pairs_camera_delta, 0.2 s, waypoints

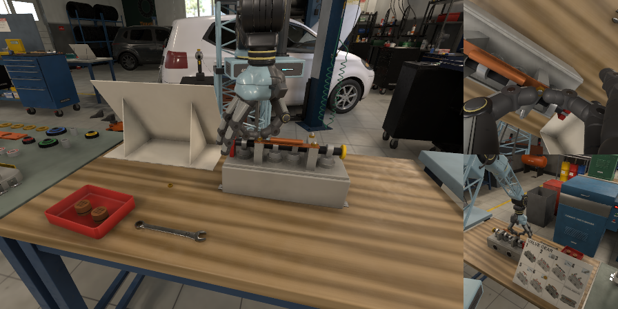R 70 -43 576, 3 88 47, -96 15 -23, 6, tips 0 -16 158, 30 97 175, 0 13 159, -30 96 176. Base. Camera 394, 0 -88 -47

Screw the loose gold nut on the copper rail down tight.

position x=+1 y=+1 z=+0 rotation rx=+0.1 ry=-0.4 rz=-0.2 grip=-6 thumb thumb_x=+0 thumb_y=+2 thumb_z=-1 index index_x=+0 index_y=-2 index_z=+1 middle middle_x=+0 middle_y=-4 middle_z=-1 ring ring_x=+0 ring_y=-1 ring_z=+0 | base forward=+0 left=+0 turn_left=+0.0
